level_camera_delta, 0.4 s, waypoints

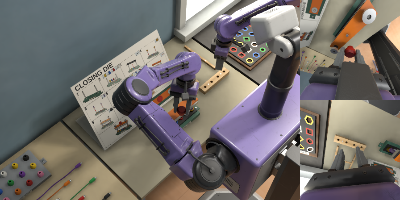R 254 1365 1157, -1 100 0, -28 0 -96, 36. L 87 1340 914, -7 96 -25, 97 0 -26, 34. Base. Camera 1496, -2 81 58, 100 2 0

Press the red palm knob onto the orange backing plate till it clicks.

R500499498500502499500 L493508535501502500490 B500500500
